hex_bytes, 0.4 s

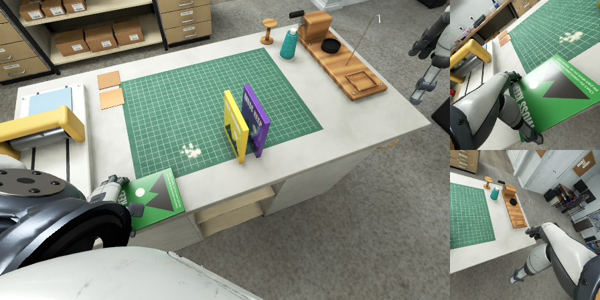R 310 244 288, 0 100 0, 42 0 91, 96, tips 15 -12 123, 21 106 124, 4 106 125, -13 107 122, -28 104 102. L -253 580 167, 10 99 3, 34 -1 -94, 96, tips 17 26 116, 21 -119 116, 4 -119 118, -13 -118 115, -28 -108 100. Camera 590, 0 86 50, 100 0 0

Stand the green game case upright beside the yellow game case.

80080080080080080000080080080080080080080080080080080080080080080080D8057AF80580E81F0007E181C7F38008008008008008007F78127FD800800800
